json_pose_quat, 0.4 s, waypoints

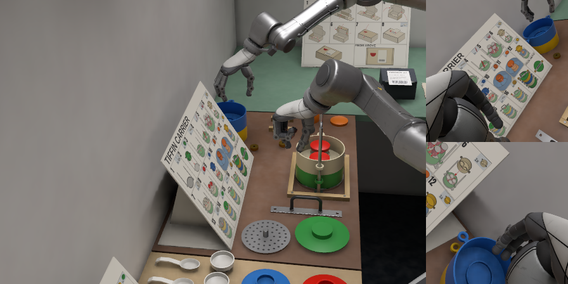R 829 -196 161, -1 1 -100, 94 35 -1, 63, tips 12 11 134, 25 90 135, 7 91 135, -11 91 131. L 617 213 242, 1 0 -100, -91 42 -1, 6, tips 16 -35 134, 17 -66 136, 7 -47 80, -11 -43 72. Base. Camera 539 1319 950, 21 -82 -53, -98 -20 -7
{"right": {"position": [0.829, -0.196, 0.161], "rotation": [0.007, -0.570, -0.822, 0.001], "gripper": 0.063, "thumb": [0.012, 0.011, 0.134], "index": [0.025, 0.090, 0.135], "middle": [0.007, 0.091, 0.135], "ring": [-0.011, 0.091, 0.131]}, "left": {"position": [0.617, 0.213, 0.242], "rotation": [0.002, -0.538, 0.843, -0.003], "gripper": 0.006, "thumb": [0.016, -0.035, 0.134], "index": [0.017, -0.066, 0.136], "middle": [0.007, -0.047, 0.080], "ring": [-0.011, -0.043, 0.072]}, "base": [0.000, 0.000, 0.000]}

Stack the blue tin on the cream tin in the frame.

{"right": {"position": [0.863, -0.185, 0.132], "rotation": [-0.002, -0.574, -0.819, 0.000], "gripper": 0.064, "index": [0.025, 0.091, 0.135]}, "left": {"position": [0.606, 0.290, 0.260], "rotation": [0.001, -0.540, 0.842, -0.001], "gripper": 0.005, "index": [0.016, -0.066, 0.136], "middle": [0.007, -0.047, 0.079]}}
